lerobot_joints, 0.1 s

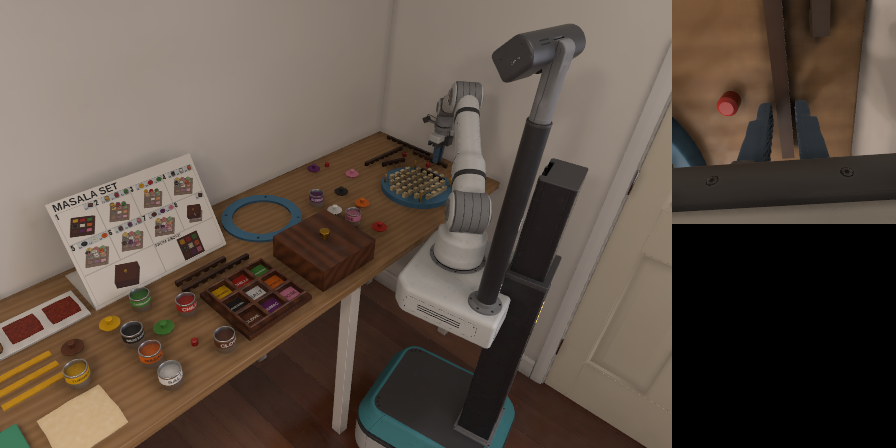R joints 62 55 68 0 57 -51, 379 -603 884, 1 0 -100, -19 -98 0, 19. Torso joints 509. Base. Camera -231 1211 1859, 42 -70 -58, -84 -54 5
{"j1.pos": 62.2, "j2.pos": 55.3, "j3.pos": 67.5, "j4.pos": 0.3, "j5.pos": 57.0, "j6.pos": -51.2, "grip.pos": 17, "t1.pos": 509.3, "forward.pos": 0.0, "left.pos": 0.0, "turn_left.pos": 0.0}

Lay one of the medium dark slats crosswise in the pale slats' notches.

{"j1.pos": 62.2, "j2.pos": 55.3, "j3.pos": 67.7, "j4.pos": 0.3, "j5.pos": 56.9, "j6.pos": -51.1, "grip.pos": 1, "t1.pos": 509.3, "forward.pos": 0.0, "left.pos": 0.0, "turn_left.pos": 0.0}
